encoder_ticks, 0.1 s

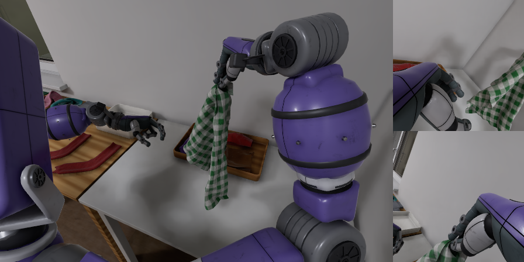R joints 122 49 -27 96 94 -87 16, 508 -184 1272, 26 43 -86, 72 51 47, 0, tips 14 37 125, 24 48 125, 6 49 125, -10 43 56. L joints 113 58 -83 103 142 -35 14, 510 45 1020, -39 -84 -38, -91 42 0, 40, tips 15 -19 124, 24 -74 125, 6 -75 125, -10 -40 66. Torso joints 343. Base. Camera 84 -318 1468, 71 34 -61, 41 -91 -3
3437,2608,1742,3146,3116,1062,2228,0,14,37,125,24,48,125,6,49,125,-10,43,56,3336,2705,1106,3222,3668,1647,2210,40,15,-19,124,24,-74,125,6,-75,125,-10,-40,66,343,0,0,2048

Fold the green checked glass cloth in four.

3437,2608,1743,3146,3116,1062,2228,0,17,57,118,21,40,122,5,40,120,-10,43,56,3336,2705,1106,3223,3668,1647,2210,40,15,-19,124,24,-74,125,6,-74,125,-10,-40,66,343,0,0,2048
